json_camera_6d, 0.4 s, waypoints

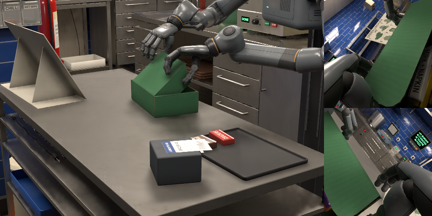R -19 -191 1964, -30 93 19, -62 -5 -78, 60, tips 17 9 124, 27 85 124, 6 84 125, -16 84 121. L 50 -111 1778, -48 87 8, 87 48 -9, 48, tips 15 -14 123, 27 -79 124, 6 -79 124, -15 -73 121. Base. Camera 1404, -1 -95 -30
{"right": {"position": [-0.019, -0.191, 1.964], "rotation": [0.722, 0.353, -0.594, -0.622, -0.045, -0.782], "gripper": 0.060, "thumb": [0.017, 0.009, 0.124], "index": [0.027, 0.085, 0.124], "middle": [0.006, 0.084, 0.125], "ring": [-0.016, 0.084, 0.121]}, "left": {"position": [0.050, -0.111, 1.778], "rotation": [0.117, -0.031, 0.993, 0.871, 0.484, -0.088], "gripper": 0.048, "thumb": [0.015, -0.014, 0.123], "index": [0.027, -0.079, 0.124], "middle": [0.006, -0.079, 0.124], "ring": [-0.015, -0.073, 0.121]}, "base": [0.000, 0.000, 0.000]}

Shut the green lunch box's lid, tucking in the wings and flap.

{"right": {"position": [0.009, -0.211, 1.940], "rotation": [0.661, 0.223, -0.716, -0.750, 0.208, -0.628], "gripper": 0.061, "thumb": [0.017, 0.008, 0.124], "index": [0.027, 0.085, 0.124], "middle": [0.006, 0.085, 0.125], "ring": [-0.016, 0.085, 0.121]}, "left": {"position": [0.051, -0.109, 1.778], "rotation": [0.117, -0.030, 0.993, 0.873, 0.479, -0.088], "gripper": 0.047, "thumb": [0.016, -0.014, 0.123], "index": [0.026, -0.077, 0.124], "middle": [0.006, -0.079, 0.124], "ring": [-0.015, -0.073, 0.121]}, "base": [0.000, 0.000, 0.000]}
